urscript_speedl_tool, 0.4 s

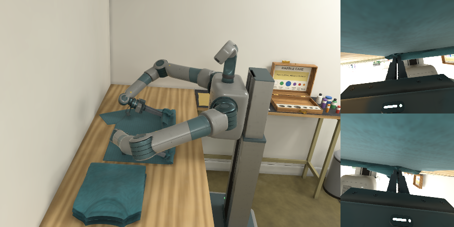R -7 942 1932, 94 35 0, 0 0 100, 5. L 22 948 1458, 94 34 -1, 0 0 100, 4. Base. Camera 977, 3 44 90, 100 -6 0

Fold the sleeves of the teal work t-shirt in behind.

speedl(in_tool([0.021, 0.003, -0.020, 0.00, -0.01, 0.00]), a=5) # right
rq_move(242) # right
speedl(in_tool([0.022, 0.001, -0.028, 0.01, 0.00, 0.01]), a=5) # left
rq_move(243) # left
set_base([0.000, 0.000, 0.000])
